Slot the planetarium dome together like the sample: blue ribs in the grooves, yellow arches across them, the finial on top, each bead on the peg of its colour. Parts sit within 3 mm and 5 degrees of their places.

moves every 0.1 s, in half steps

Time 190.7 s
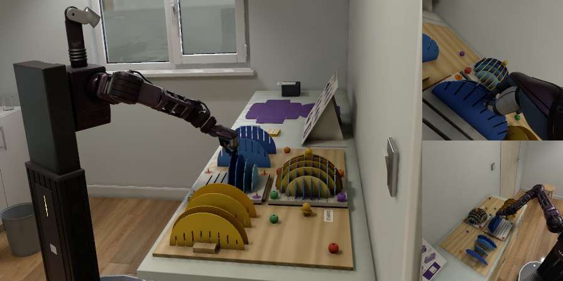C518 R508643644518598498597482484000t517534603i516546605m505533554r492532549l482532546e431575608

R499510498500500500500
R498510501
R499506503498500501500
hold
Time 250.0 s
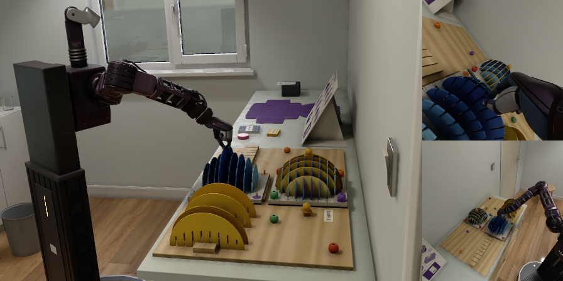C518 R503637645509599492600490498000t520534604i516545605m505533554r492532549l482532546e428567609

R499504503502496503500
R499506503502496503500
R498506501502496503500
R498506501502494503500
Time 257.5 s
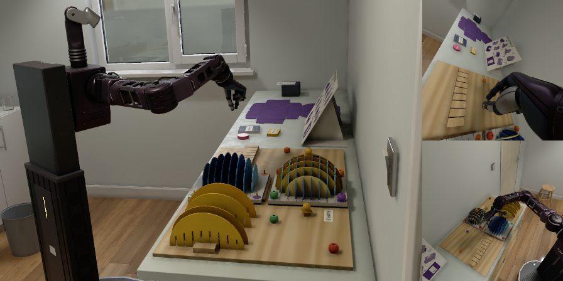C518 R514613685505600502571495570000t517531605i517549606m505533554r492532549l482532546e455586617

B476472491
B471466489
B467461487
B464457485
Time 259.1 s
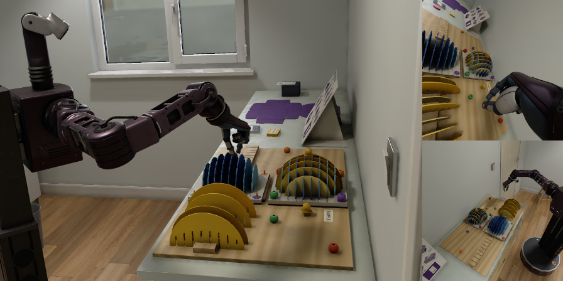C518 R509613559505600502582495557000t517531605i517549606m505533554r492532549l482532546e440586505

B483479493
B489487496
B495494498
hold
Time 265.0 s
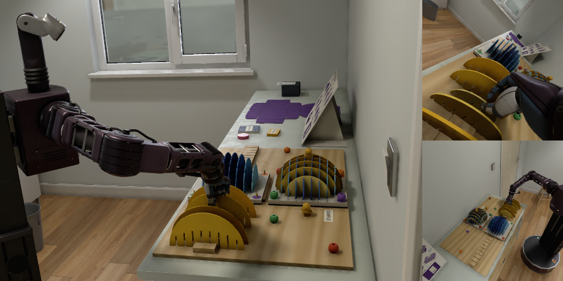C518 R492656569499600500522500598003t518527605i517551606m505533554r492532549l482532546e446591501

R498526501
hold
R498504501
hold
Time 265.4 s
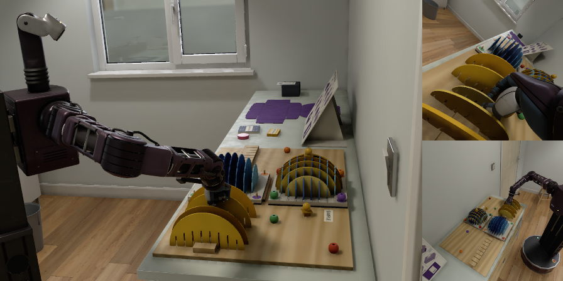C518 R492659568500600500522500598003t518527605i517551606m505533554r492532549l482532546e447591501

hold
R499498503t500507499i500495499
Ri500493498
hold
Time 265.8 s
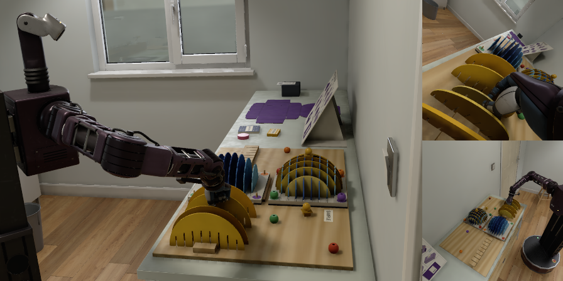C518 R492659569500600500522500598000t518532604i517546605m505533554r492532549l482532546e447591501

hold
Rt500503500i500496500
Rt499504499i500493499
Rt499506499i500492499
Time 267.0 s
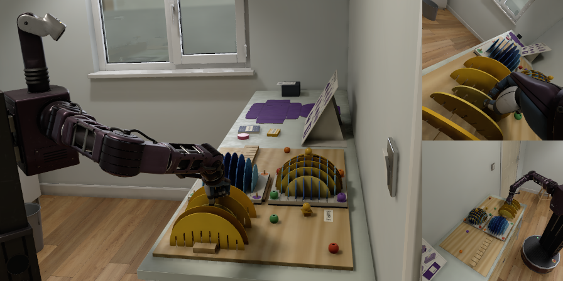C518 R492654568500600500522500598000t517535604i519547606m505533554r492532549l482532546e446591501

R499402506506500498500
R501390521509500499500
R506396542511500498500
R513424575
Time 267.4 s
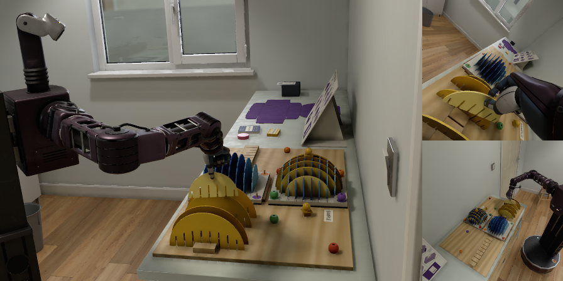C518 R493632575502600506522494597000t517536604i519547606m505533554r492532549l482532546e444588500

R518454605503500501500
R522472622
R523480626502500499500
R520484623e568496589
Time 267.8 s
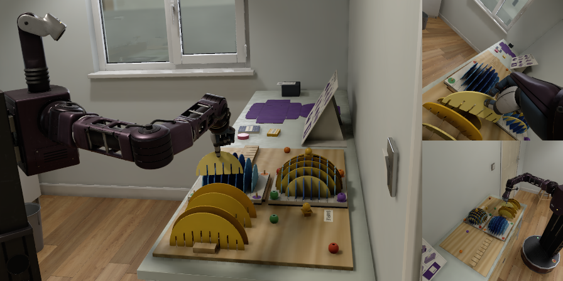C518 R498626600501600507522493597000t517536603i519547606m505533554r492532549l482532546e460592515

R520486623e559490595
R520484623e554492605
R520486623e546496611
R522486622e537490612
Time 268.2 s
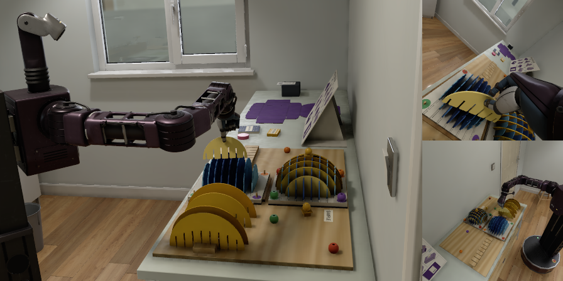C518 R504623626501600507521493597000t517536603i519547606m505533554r492532549l482532546e472590537

R520486623e527490618
R520484623
R520488623
R520504618
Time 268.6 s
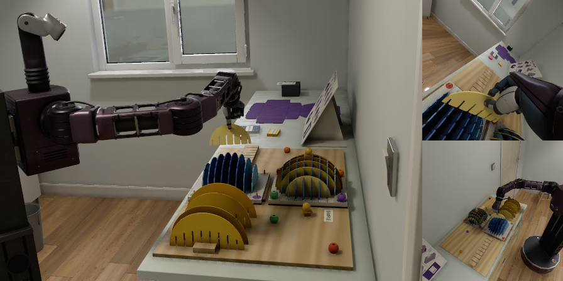C518 R509620652501600507521493597000t517536603i519547606m505533554r492532549l482532546e476588564

R518526608
R513550571
R506564532
R503556508
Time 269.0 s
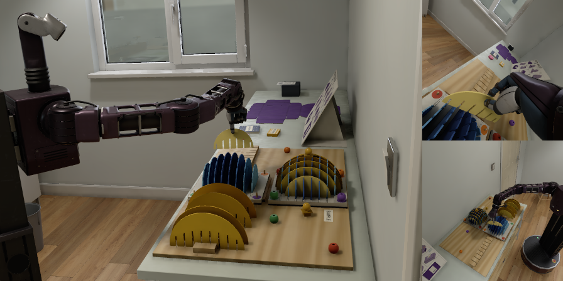C518 R511631665501600507522493597000t517536603i519547606m505533554r492532549l482532546e473592582

R500538500
R497518499
hold
hold
hold
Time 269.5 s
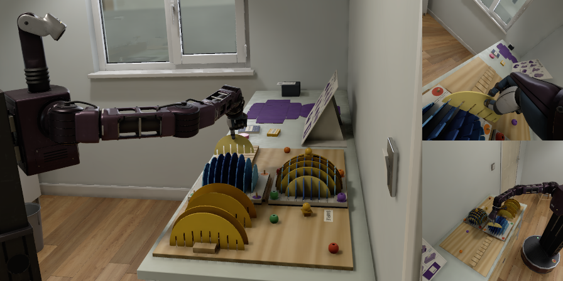C518 R511634665502600507522492597000t517536603i519547606m505533554r492532549l482532546e473595582

hold
hold
hold
hold
hold
hold
R496498501
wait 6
R497498499504504499500
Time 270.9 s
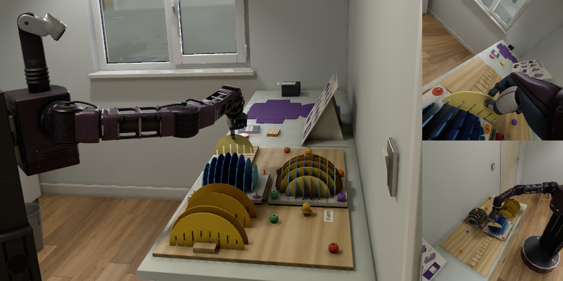C518 R511634665502600508522492597000t517536603i519547606m505533554r492532549l482532546e473595582

R496498498506510498500
R497500495508512497500
R496498498509510499500e505500478
R496498498509510499500
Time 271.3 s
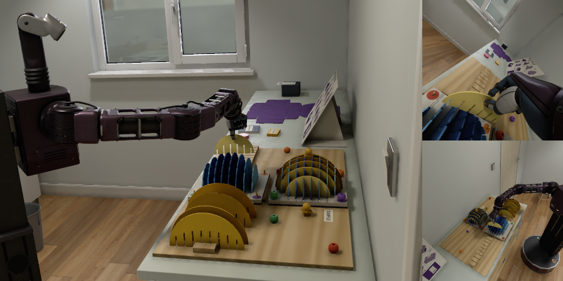C518 R511634665503599514529486595000t517536603i519547606m505533554r492532549l482532546e474595577

R496498498509510499500
R496498498511512498500
R496498498511512498500
R496500498509510499500
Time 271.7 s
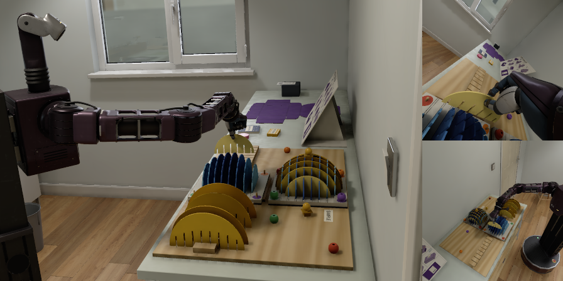C518 R511634664506598520537479590000t517536603i519547606m505533554r492532549l482532546e475596573

R496500498509510499500
R496498498509510499500
R496498498508510497500
hold
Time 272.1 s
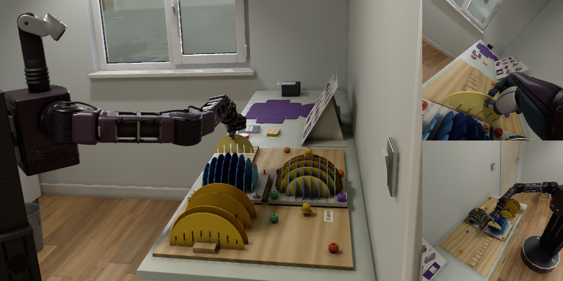C518 R511634664509596525543473586000t517536603i519547606m505533554r492532549l482532546e475597569

R496498501502502499500
R498498501
hold
hold
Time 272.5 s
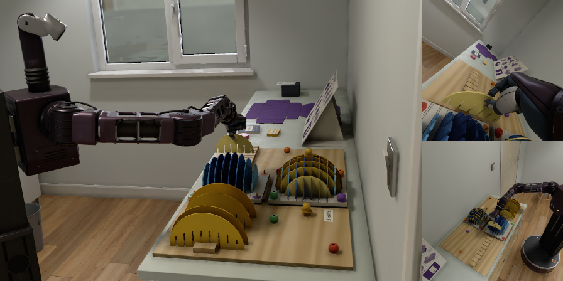C518 R511634664509596526543473586000t517536603i519547606m505533554r492532549l482532546e475597569

hold
hold
R496508501
R496516501498500501500
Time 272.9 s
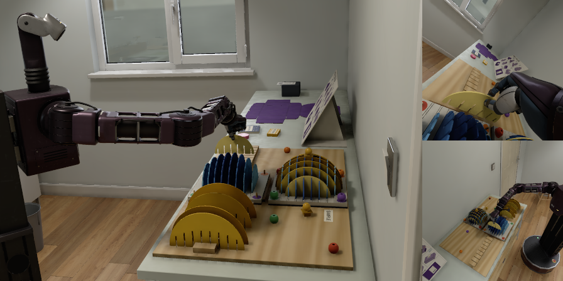C518 R511635664509596526543473586000t517536603i519547606m505533554r492532549l482532546e475598569

R496518501
R497516499
R498514501e499498498
R498512501
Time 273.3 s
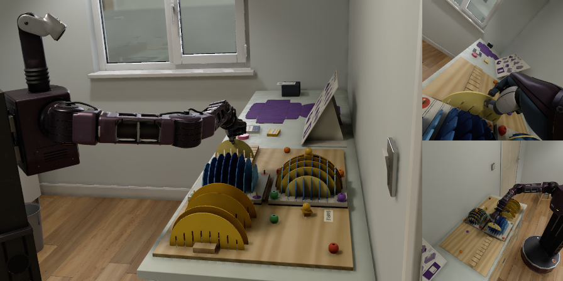C518 R511639664509596525543474586000t517536603i519547606m505533554r492532549l482532546e475599570

hold
R496502501
hold
hold
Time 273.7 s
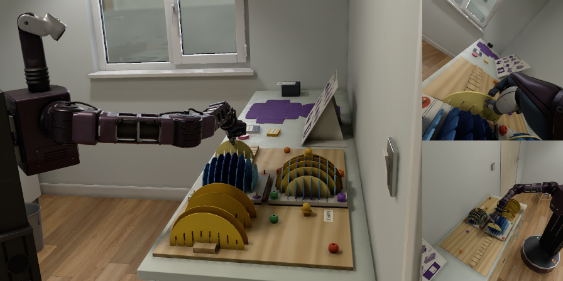C518 R511639664509596525543474586000t517536603i519547606m505533554r492532549l482532546e475599570

R498512501
R497526502
R496532501
R497530499
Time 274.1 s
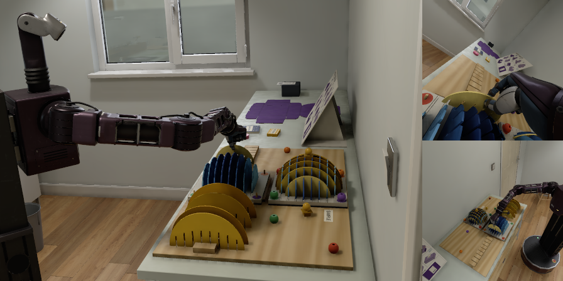C518 R511645664508596525543474586000t517536603i519547606m505533554r492532549l482532546e475601570

R497526499
R497520502
R497510502
hold
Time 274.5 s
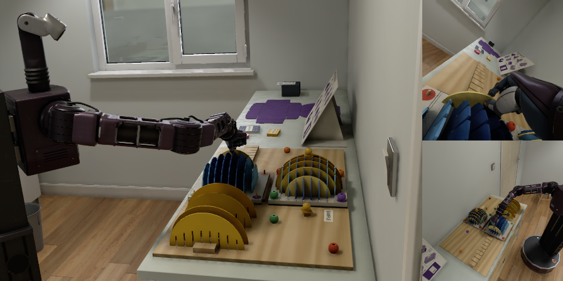C518 R511649664508596525543474586000t517536603i519547606m505533554r492532549l482532546e474604571

hold
R497506499497498502500
R498512501491492504500
R501516504479482504500
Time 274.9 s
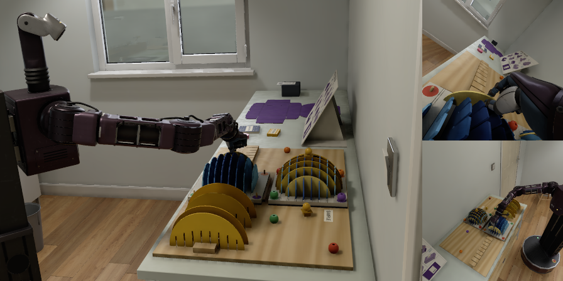C518 R511650664506598521540479589000t517536603i519547606m505533554r492532549l482532546e474604572

R502514506470474505500
R500512507470474505500
R497508507474478505500
R495510503485486503500
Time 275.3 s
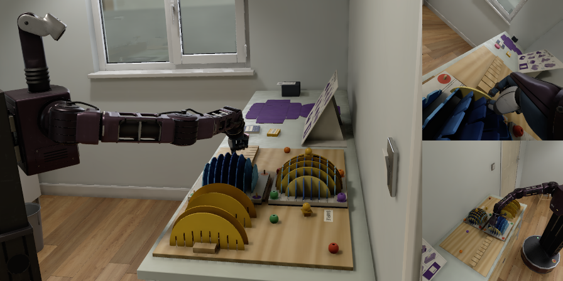C518 R511653665499600501525499597000t517536604i519547606m505533554r492532549l482532546e471602585

R496512501494492502500
R497510499
hold
hold
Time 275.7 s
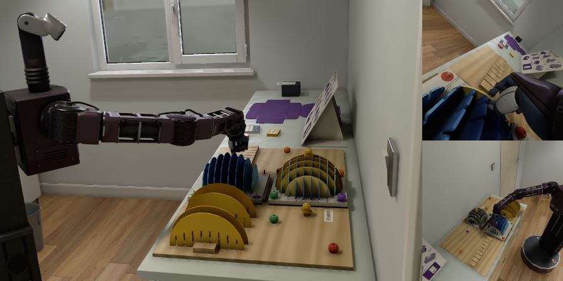C518 R511655665499600500522500597000t517536603i519547606m505533554r492532549l482532546e470603588

hold
hold
Rt504487501i500502500
Rt507479501i500503500
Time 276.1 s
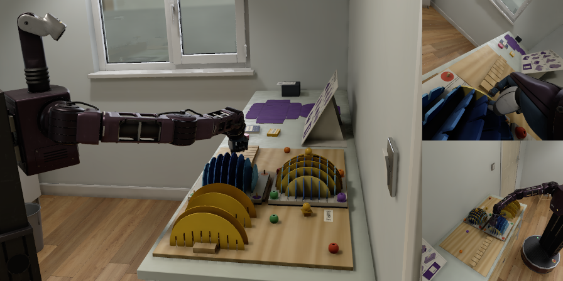C518 R511655665499600500522500597000t518531604i519548606m505533554r492532549l482532546e470603588

Rt510480500i500504500
Rt502492500i500502500
Rt496505500i499500500
Rt492511500i500499500
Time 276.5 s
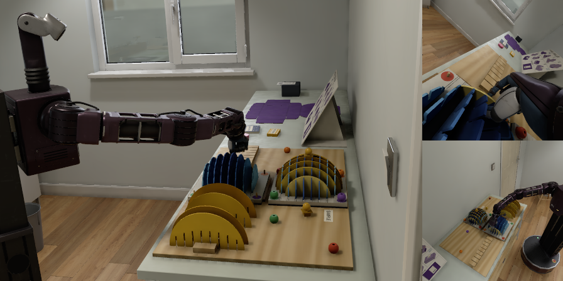C518 R511655665499600500522500597009t521521604i518550606m505533554r492532549l482532546e470603588

hold
Rt498506500
Rt500502500i499501499
hold
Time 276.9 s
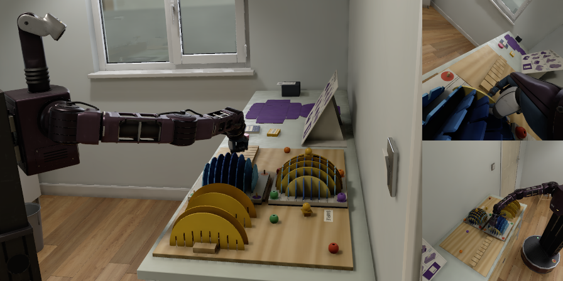C518 R511655665499600500522500597001t517529604i518550605m505533554r492532549l482532546e470603588

hold
R498482501
R497462499
R495432496
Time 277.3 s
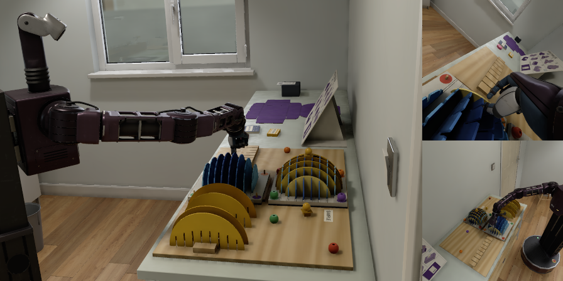C518 R511650664499600500522500597001t517529604i518551605m505533554r492532549l482532546e471601587

R494410487
R488416453e524452439
R481436417497500499500e525462400
R477466391e520480380
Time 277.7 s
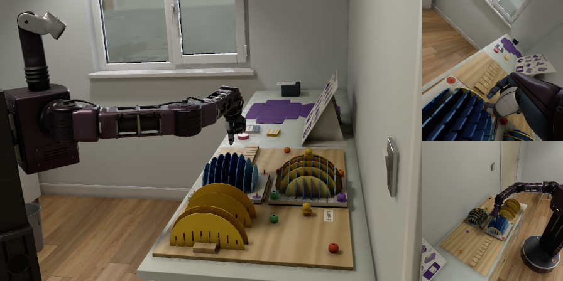C518 R509634652500600499523501597001t517529604i518551605m505533554r492532549l482532546e475592573

R476490382e508492373
R473502382e497500378
R473502382497498502500e487500384
R473502382e477500388
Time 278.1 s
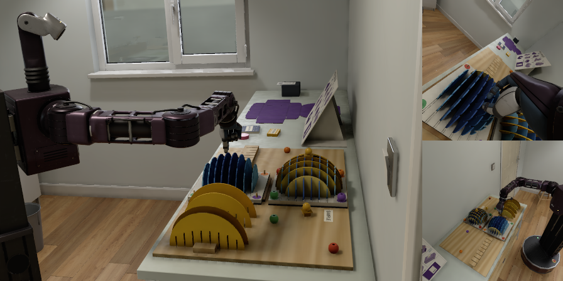C518 R504634627500600498522502597001t517529604i518551605m505533554r492532549l482532546e474591547

R473504382497500502500e467498388
R474502379
R474502379
R475504380
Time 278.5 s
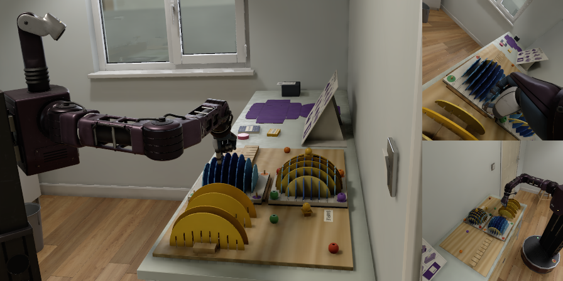C518 R498634601499600498523502597001t517529604i518551605m505533554r492532549l482532546e466591523

R475504380497498502500
R474502379
R476504382497500499500
R477512384497500499500
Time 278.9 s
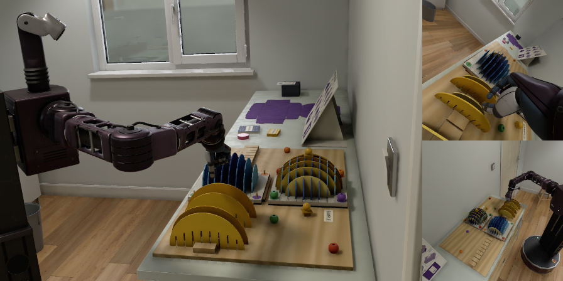C518 R493635575500600496522504597001t517529604i518551605m505533554r492532549l482532546e450589505

R478524393
R484542424
R490554459498500501500
R497548485
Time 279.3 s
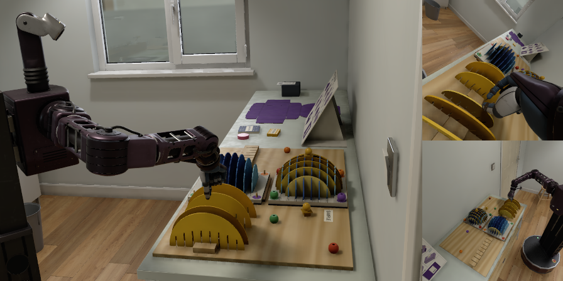C518 R490645561499600496522504597001t517529604i518551605m505533554r492532549l482532546e439588496

R501534497
R499516503
hold
hold
hold
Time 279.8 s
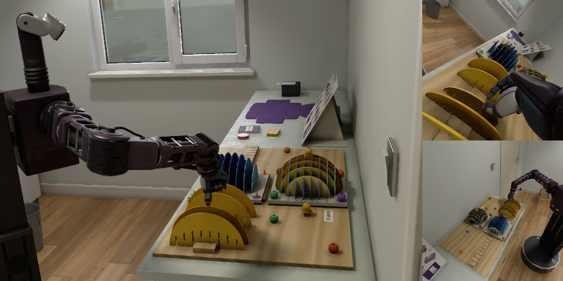C518 R490648561499600495522505597001t517529604i518551605m505533554r492532549l482532546e440588497

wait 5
R499500503
hold
R501500502
hold
R499500503
hold
hold
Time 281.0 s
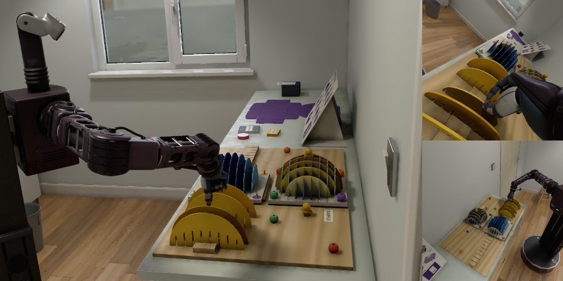C518 R490648561499600495522505597001t517529604i518551605m505533554r492532549l482532546e440588497

hold
hold
R499512503
R499524503
R498530501498498501500
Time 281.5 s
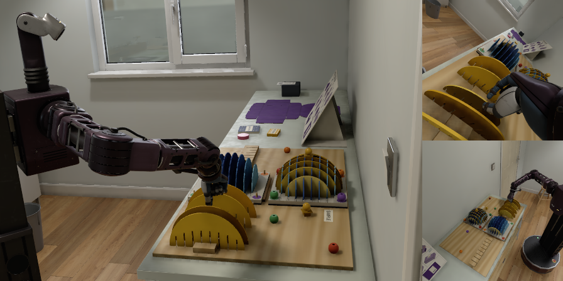C518 R490651561499600495522505597001t517529604i518551605m505533554r492532549l482532546e441588497

R498526501
R498516501
hold
hold
hold
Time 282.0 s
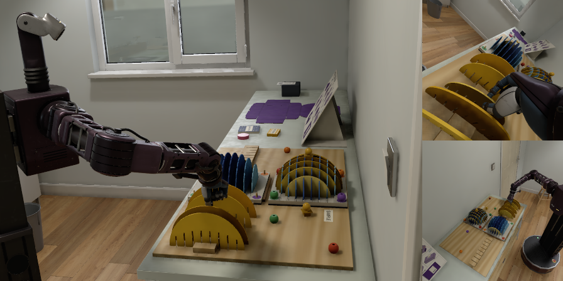C518 R490654561498600495521505598001t517529604i518551605m505533554r492532549l482532546e442589498

Rt501506500i500493499
hold
Rt501504500
Rt501502500i500497500
Rt501503499i500495499
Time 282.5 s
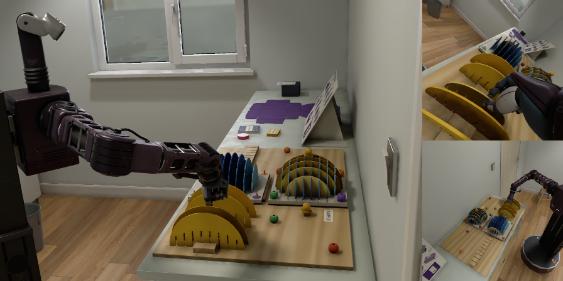C518 R490654561499600495521505598000t518532605i518546605m505533554r492532549l482532546e442589498

Rt502505498i499493498
Rt502506498i499492497
Rt502507497i499491496
Rt501509497
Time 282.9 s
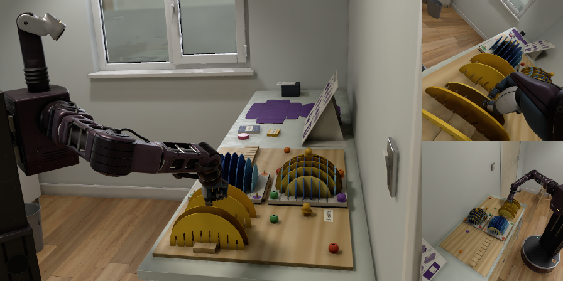C518 R490654561499600495521505598000t518532605i517544605m505533554r492532549l482532546e442589498

Rt501510496
hold
hold
R499482503
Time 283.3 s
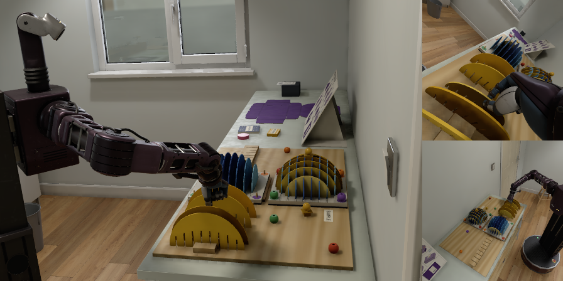C518 R490654561499600495521505598000t518533604i517544605m505533554r492532549l482532546e442589498

R499462503
R499430503
R499404503502500499500e486496490
R498386501506500498500e485498488
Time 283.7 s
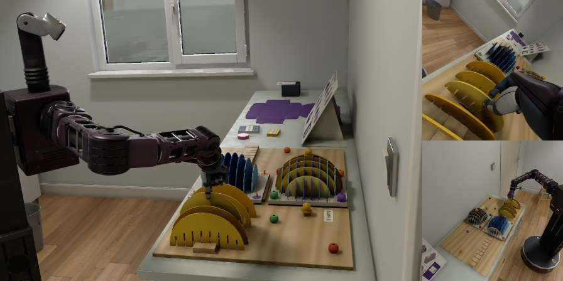C518 R490641561499600495521505598000t518533604i517544605m505533554r492532549l482532546e439588496

R499382506511500498500e487498492
R505398533515500497500e509498506
R512420566517500496500
R518450598512500500500
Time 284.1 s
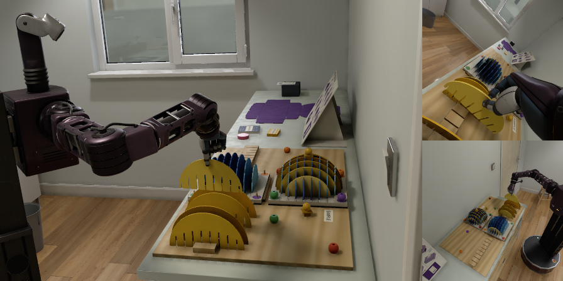C518 R491619568502600505521495598000t518533604i517544605m505533554r492532549l482532546e441587498

R522474617
R523486623502500499500
R522488622
R521486620e567490588
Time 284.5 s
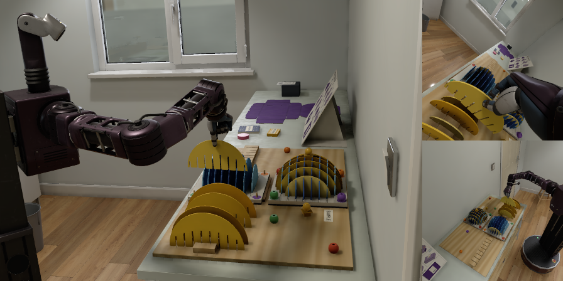C518 R497615593501600507521493597000t518533604i517544605m505533554r492532549l482532546e458588513

R519486621e561488589
R520486623e553486597
R521488620
R521486620
